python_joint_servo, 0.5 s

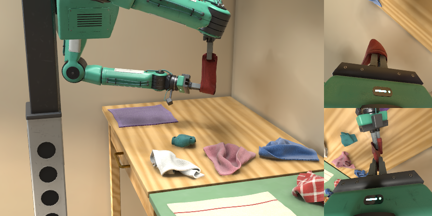R joints 70 0 -81 75 69 -94 -79, 576 112 457, -2 -1 -100, 47 88 -2, 6. L joints -9 8 -14 96 -88 13 -57, 565 115 318, 88 -47 -10, 36 78 -51, 4. Torso joints 885. Base. Camera -136 -1748 846, 25 92 -30, 97 -26 0
right.servo_j([1.225, 0.007, -1.410, 1.313, 1.207, -1.644, -1.384])
right.gripper.move(0.006)
left.servo_j([-0.166, 0.145, -0.245, 1.681, -1.529, 0.230, -0.998])
left.gripper.move(0.004)
torso.move(0.885)
base.move(0.000, 0.000, 0.000)

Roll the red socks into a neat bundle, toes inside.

right.servo_j([1.218, -0.014, -1.416, 1.277, 1.199, -1.630, -1.396])
right.gripper.move(0.005)
left.servo_j([-0.168, 0.131, -0.232, 1.680, -1.546, 0.240, -1.335])
left.gripper.move(0.003)
